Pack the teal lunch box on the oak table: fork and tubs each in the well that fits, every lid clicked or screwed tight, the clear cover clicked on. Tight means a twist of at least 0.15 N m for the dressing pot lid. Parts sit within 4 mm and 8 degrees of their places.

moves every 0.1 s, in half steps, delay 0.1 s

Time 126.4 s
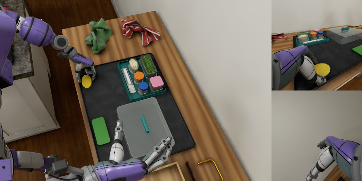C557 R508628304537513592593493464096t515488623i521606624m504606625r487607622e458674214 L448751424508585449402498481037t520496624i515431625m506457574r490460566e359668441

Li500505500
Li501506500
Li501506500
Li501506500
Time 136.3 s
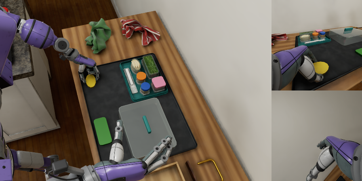C557 R508627304537513592593493464096t515488623i521606624m504606625r487607622e458674214 L451752424513585450403500475029t516485624i515425625m507456567r490460559e360671441

L526484510500498500500m500500497r500499498
L552470520501496498500
L573462527501494498500m500499498r500499499
L586462534501494498500
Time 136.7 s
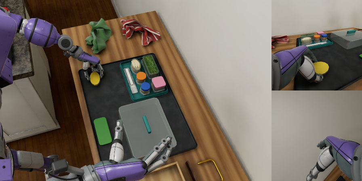C557 R508627304537513592593493464096t515488623i521606624m504606625r487607622e458674214 L459748427514585450404501474029t515485624i516425626m507456564r490459557e362673441

L591464536501494498500
L595466537501494498500t502482497m500500499r499499499
L594470535502494501500
L596470535503492499500e585528492
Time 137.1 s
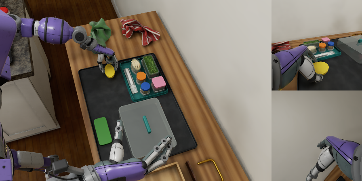C557 R508627304537513592593493464096t515488623i521606624m504606625r487607622e458674214 L478741434517585451405502470030t515485624i516425626m507455563r490457556e373683440

L596474535503492499500
L595480537501492498500
L594488535501494498500
L579498529503494497500
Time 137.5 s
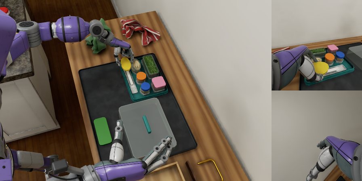C557 R508627304537513592593493464096t515488623i521606624m504606625r487607622e458674214 L497736442520585451406502465030t515485624i516425626m507455563r489457556e391688437

L558512521
L533518515503496499500
hold
hold
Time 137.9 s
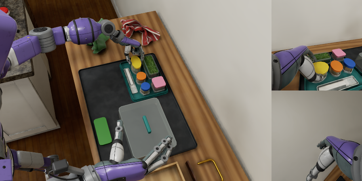C557 R508627304537513592593493464096t515488623i521606624m504606625r487607622e458674214 L508738446521585453407503463030t515485624i516425626m507455563r489457556e407690432

hold
hold
L502504501499496502500t503473495i502526493
L501506503497494503500t504468492i504531490
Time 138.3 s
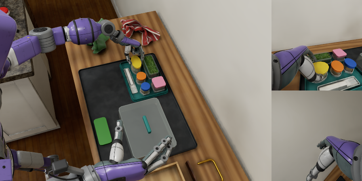C557 R508627304537513592593493464096t515488623i521606624m504606625r487607622e458674214 L508738446522586453407503463029t515485624i516425626m507455563r489457556e407690432

L499510502t504467492i504532490
L500514500t503467491
L500514500i502532489
L500512500
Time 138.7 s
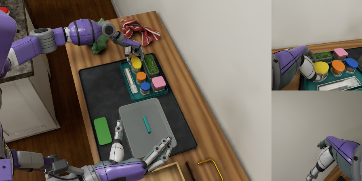C557 R508627304537513592593493464096t515488623i521606624m504606625r487607622e458674214 L508740446522585452408502460029t516484624i515426625m507455563r489457556e408691431

L500514500
L500520500t501470493i505529492
L498524499t501468492i505530491
L498524499t501467491i506532490
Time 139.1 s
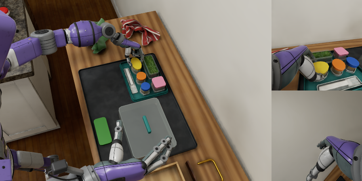C557 R508627303537513592593493464096t515488623i521606624m504606625r487607622e458674214 L508742446523585452408502460029t518484625i515426625m507455563r489457556e408692430

L498524499
Lt499474494i502525493
L500508496t498491499i499509498
L498498495501500503500t498501500i498498500
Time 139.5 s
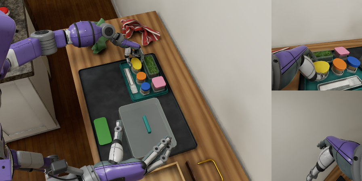C557 R508628304537513592593493464096t515488623i521606624m504606625r487607622e458674214 L508742446523585452408502460029t519485624i516425625m507455563r489457556e408692430

L497496497t499502500i499498500
Lt500503500i499498500
Lt500503500i499498500
Lt499504500i499496500m500501503r500501502
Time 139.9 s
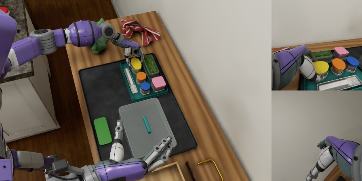C557 R508627304537513592593493464096t515488623i521606624m504606625r487607622e458674214 L508742446522585453408502460033t518487624i516422625m507455563r489457556e407692431

Lt498502500i499496500m500501506r501502506
Lt498500500i500498500r501503507
Lt498499500m500500506r501502506
Lm500500506r500501504
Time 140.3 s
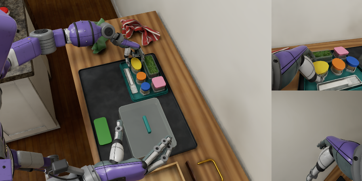C557 R508627304537513592593493464096t515488623i521606624m504606625r487607622e458674214 L508742446522585453408502460037t517489624i515418625m507456568r490460562e407692431

Lt499499500r500500503
hold
L501496498
L498476488502500501500
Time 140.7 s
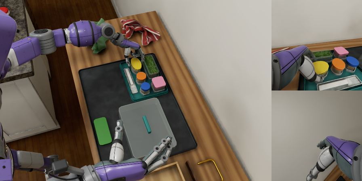C557 R508627304537513592593493464096t515488623i521606624m504606625r487607622e458674214 L508742446522585453408502460036t516488624i515418625m507456574r490460565e407692431

L491454475507500503500t500503500i500497500
L480452443517502507500t500506500i500494500e451464532
L469460408523504511500
L462470388527504513500
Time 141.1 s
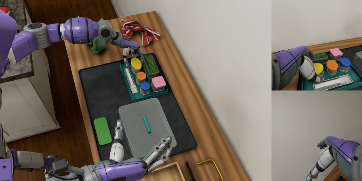C557 R508627304537513592593493464096t515488623i521606624m504606625r487607622e458674214 L504733435518591462408502461043t515493624i515413626m507456574r490460566e398686437

L463476387529504514500
L463480387529504514500
L464482385529504514500
L464486385529502514500
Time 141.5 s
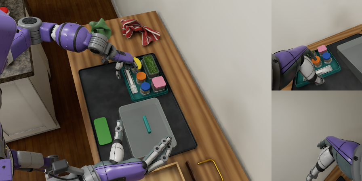C557 R508627304537513592593493464096t515488623i521606624m504606625r487607622e458674214 L496729415510597480407502463044t515494624i515412625m507456574r490460566e396684438

L462490382531502514500
L464494385531504514500
L462500382531504514500e583518459
L462506382531504514500
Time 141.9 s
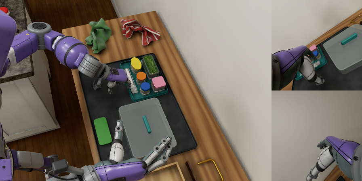C557 R508627304537513592593493464096t515488623i521606624m504606625r487607622e458674214 L487727389501600504406502465044t515494624i515412625m507456574r490460566e409688432

L463510387531504514500
L463520387530504516500
L464532389528502515500e591530405
L467554399527502513500e576530405
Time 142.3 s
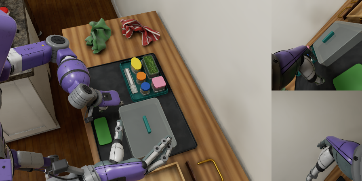C557 R508627304537513592593493464096t515488623i521606624m504606625r487607622e458674214 L480730370494597522405501467044t515494624i515412625m507456574r490460566e423692421

L474572419522502511500e562512419
L482576452512502507500e535508449
L495564481506502502500
L499538497
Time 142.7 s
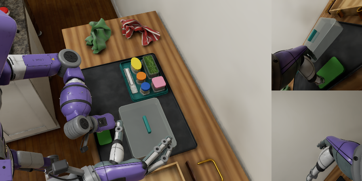C557 R508628304537513592593493464096t515488623i521606624m504606625r487607622e458674214 L475744357488593535405500468044t515494624i515412625m507456574r490460566e436696405

hold
L500502500
hold
L500502500
L498510499
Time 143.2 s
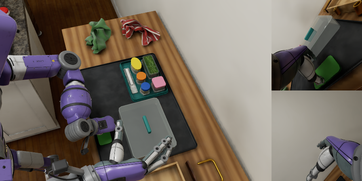C557 R508627304537513592593493464096t515488623i521606624m504606625r487607622e458674214 L475747356489593535405500469044t515494624i515412625m507456574r490460566e435697404

L497518501500498500500
L498516499
L500512500
hold
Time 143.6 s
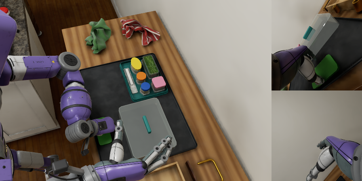C557 R508627304537513592593493464096t515488623i521606624m504606625r487607622e458674214 L475750356488593535405500468044t515494624i515412625m507456574r490460566e435699404

L504504501
L507502503
L513502505
L515502506500500500500
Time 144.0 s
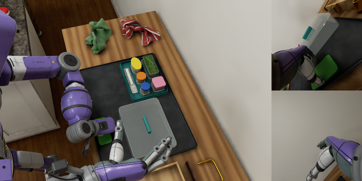C557 R508627304537513592593493464096t515488623i521606624m504606625r487607622e458674214 L476750357488593535405500468046t514496624i515412625m507456574r490460566e435699404

L515500506
L509494504
L500490500t501498500
L486488497
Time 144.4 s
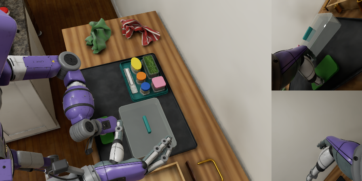C557 R508628304537513592593493464096t515488623i521606624m504606625r487607622e458674214 L478749357488593535405499468045t515495624i515412625m507456574r490460566e435698404

L477492493
L481496495
hold
hold
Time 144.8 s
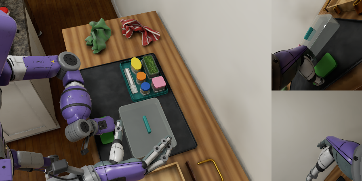C557 R508627304537513592593493464096t515488623i521606624m504606625r487607622e458674214 L475748356488593535405500468044t515494624i515412625m507456574r490460566e434699404

hold
L498508499500498500500
L496514500e501502496
L496516500500498500500e501502498
L500516500
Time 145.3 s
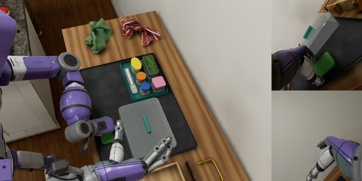C557 R508627304537513592593493464096t515488623i521606624m504606625r487607622e458674214 L474750356488593535406500467044t515494624i515412625m507456574r490460566e434699404

L501514498
L500512500
hold
hold
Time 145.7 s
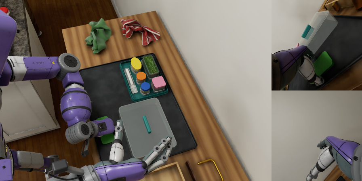C557 R508627304537513592593493464096t515488623i521606624m504606625r487607622e458674214 L474752356488593535406500467044t515494624i515413625m507456574r490460566e434700403

Lt500497500i500503500
Lt500495500i500505500
hold
Lt501495500i501505500
Lt501495500i501505500
Li501505500
Lt501495500i501505500
Li501506500
Lt501496500
Lt501497500i501504500
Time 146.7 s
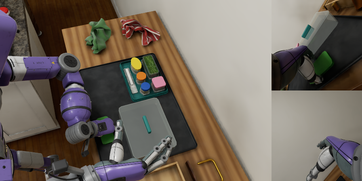C557 R508627304537513592593493464096t515488623i521606624m504606625r487607622e458674214 L474752356488593535406500467037t514488624i514417625m507456574r490460566e434700403

Lt502490500i502510500m500500498r500500498
Lt502484499i502517499m500500497r500500497
Lt502482498i502518498m500500497
Lt502482498i502519498m500500497r500500497
Lm500500497r500500497
Lm500500497
Lm500500497r500500497
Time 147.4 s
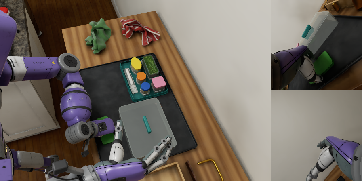C557 R508627304537513592593493464096t515488623i521606624m504606625r487607622e458674214 L474752356488593535406500467034t514487624i514419625m507456568r490460560e434700403

L499500502
L499478502m500500497r500499497
L504448506
L517424524
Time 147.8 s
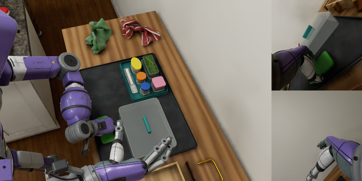C557 R508627304537513592593493464096t515488623i521606624m504606625r487607622e458674214 L474749357488593535406500467034t514487625i515419625m507456565r490459558e434700404

L527416545m500499498r500499499e508434540
L539426565e503418553
L548440579e488428558
L552458591r499498499e474450556
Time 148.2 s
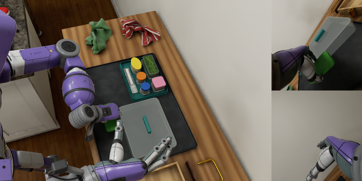C557 R508627304537513592593493464096t515488623i521606624m504606625r487607622e458674214 L481733367488593535406500467035t514487625i515419625m507455563r490458556e436688411

L555466595e467462551
L556478597e465468544
L555486595499502497500e468476537
L558492600e469488531
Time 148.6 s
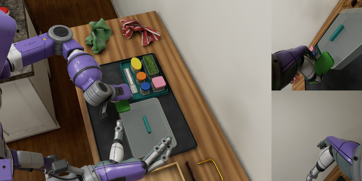C557 R508627304537513592593493464096t515488623i521606624m504606625r487607622e458674214 L492727386487593535406500467035t514487625i515419625m507455563r489456555e430679421

L558498600e474496522
L559502601
L556506597
L558510598
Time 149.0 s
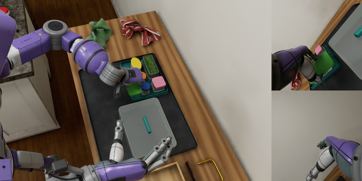C557 R508627304537513592593493464096t515488623i521606624m504606625r487607622e457674214 L504727407488593535405500468035t514487625i515419625m507455563r489456555e425677426

L557514595501502498500
L556520597
L555524595
L555528590
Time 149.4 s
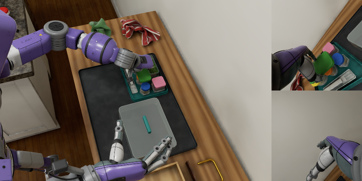C557 R508627304537513592593493464096t515488623i521606624m504606625r487607622e458674214 L518730430488593535405500468035t514487625i515419625m507455563r489456555e427677424

L553534585501502498500
L540536563
L526536543
L512524518
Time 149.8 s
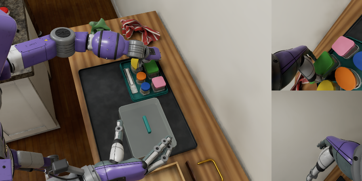C557 R508628304537513592593493464096t515488623i521606624m504606625r487607622e458674214 L526736443488593534405500469035t514487625i515419625m507455563r489456555e433678418

hold
hold
hold
hold
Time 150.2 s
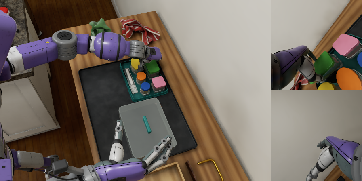C557 R508627304537513592593493464096t515488623i521606624m504606625r487607622e458674214 L527738445489593535405500469035t514487625i515419625m507455563r489456555e435679415

hold
hold
L501502498
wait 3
L504500501t503473495i503527495r500501501
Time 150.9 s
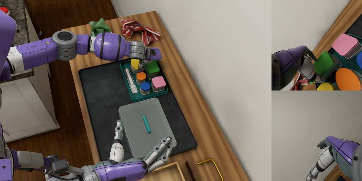C557 R508627304537513592593493464096t515488623i521606624m504606625r487607622e457674214 L527738444489593535405501469035t514487625i515419625m507455563r489456555e435680415

L504502500t503468492i503532492
L504508500502500501500t503467492i503533492
L502516501t503467492
L500520500r500499499
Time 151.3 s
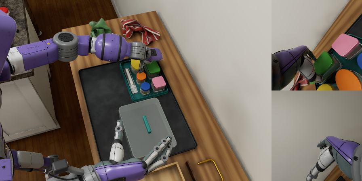C557 R508627304537513592593493464096t515488623i521606624m504606625r487607622e457674214 L528740444489593536405500469034t515486625i514420625m507455563r489457556e437680413

L500520500
L500520500
L500522500
L497522501
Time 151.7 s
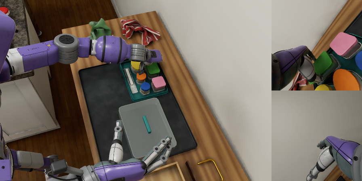C557 R508627303537513592593493464096t515488623i521606624m504606625r487607622e457674214 L528742444489593536405501469034t513487624i513420625m507455563r489456555e437681412

L497518501t503475495i504525495
L499506502t501491499i501508499
L499496502t501500500i500499500e496490511
L497496501t500501500e496490511
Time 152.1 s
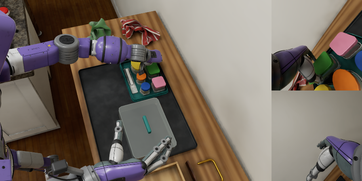C557 R508628304537513592593493464096t515488623i521606624m504606625r487607622e457674214 L528742444489593536405501469035t513488624i513419625m507455563r489456555e437681412

Lt500501500i500498500
Lt500502500i500498500
Lt500506500i500495500m500500502r500501502
Lt501504500i501496500m500501505r500502505
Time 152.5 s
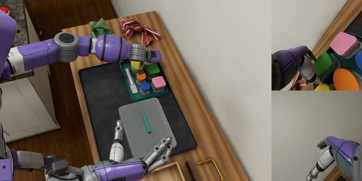C557 R508627304537513592593493464096t515488623i521606624m504606625r487607622e458674214 L527741444489593536405500469039t513490624i513416625m507455563r489456555e437680414

Lt502502500i502498500m500500506r501503506
Lt502499500i502501500m500500506r501502507
Lm500500506
Lr500500504
